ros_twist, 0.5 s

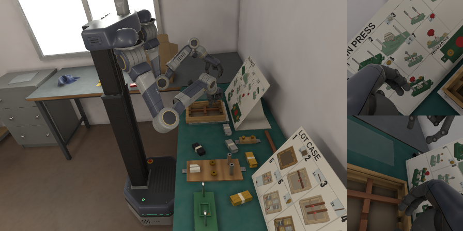R 433 -18 110, 1 6 -100, 42 91 6, 28, tips 15 25 125, 24 68 125, 6 68 126, -10 40 63, -22 39 59. L 462 188 182, 4 -2 -100, -96 26 -4, 47, tips 15 -16 124, 24 -78 125, 7 -78 126, -10 -40 66, -22 -39 59. Base. Camera 338 -1096 782, -10 82 -56, 99 5 -12

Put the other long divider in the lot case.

right_twist: {linear: {x: 0.080, y: -0.216, z: 0.001}, angular: {x: -0.02, y: -0.01, z: -0.63}}
right_gripper: {position: 0.028}
right_thumb: {thumb_x: 0.000, thumb_y: 0.000, thumb_z: 0.000}
right_index: {index_x: 0.000, index_y: 0.000, index_z: 0.000}
right_middle: {middle_x: 0.000, middle_y: 0.000, middle_z: 0.000}
right_ring: {ring_x: 0.000, ring_y: 0.000, ring_z: 0.005}
right_little: {little_x: 0.000, little_y: 0.000, little_z: 0.000}
left_twist: {linear: {x: 0.000, y: -0.001, z: 0.000}, angular: {x: 0.00, y: 0.00, z: 0.00}}
left_gripper: {position: 0.047}
left_thumb: {thumb_x: 0.000, thumb_y: 0.000, thumb_z: 0.000}
left_index: {index_x: 0.000, index_y: 0.000, index_z: 0.000}
left_middle: {middle_x: 0.000, middle_y: 0.000, middle_z: 0.000}
left_ring: {ring_x: 0.000, ring_y: 0.000, ring_z: 0.000}
left_little: {little_x: 0.000, little_y: 0.000, little_z: 0.000}
cmd_vel: {linear: {x: 0.000, y: 0.000}, angular: {z: 0.000}}
